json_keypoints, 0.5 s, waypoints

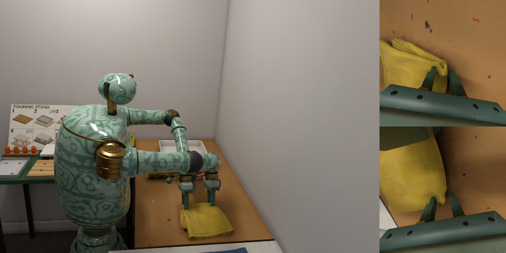R 547 -35 26, 1 -25 -97, -2 97 -25, 32. L 413 -40 25, -1 -27 -96, 0 96 -27, 32. Base. Camera 78 -1229 878, 25 91 -34, 97 -24 7
{"right": {"points": [545.7, -4.5, 141.9, 547.4, -60.0, 32.5, 546.3, -10.1, 19.3]}, "left": {"points": [414.4, -8.2, 140.3, 413.2, -15.1, 17.7, 413.2, -65.5, 31.7]}, "base": [0.0, 0.0, 0.000]}

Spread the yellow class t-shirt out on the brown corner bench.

{"right": {"points": [545.8, -23.6, 204.4, 547.4, -59.4, 86.6, 546.2, -4.9, 82.7]}, "left": {"points": [413.7, -27.2, 202.3, 412.2, -11.1, 80.6, 411.9, -63.3, 85.0]}, "base": [-0.1, 0.0, 0.000]}
